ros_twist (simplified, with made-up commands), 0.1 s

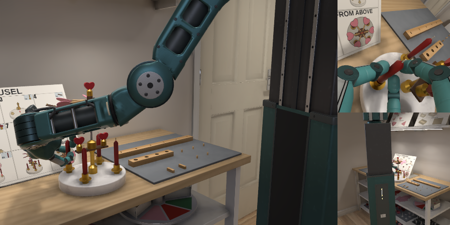R 434 -303 901, -48 -74 -47, -85 53 3, 15, tips 0 -16 152, 15 8 151, -13 7 152. Base. Camera 369 554 1162, -26 -95 -18, -97 26 0

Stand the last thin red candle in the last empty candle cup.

twist: {linear: {x: 0.000, y: 0.000, z: 0.000}, angular: {x: 0.00, y: 0.00, z: 0.00}}
gripper: {position: 0.018}
thumb: {thumb_x: 0.000, thumb_y: -0.012, thumb_z: 0.003}
index: {index_x: 0.010, index_y: 0.003, index_z: 0.002}
middle: {middle_x: 0.000, middle_y: 0.000, middle_z: 0.000}
cmd_vel: {linear: {x: 0.000, y: 0.000}, angular: {z: 0.00}}
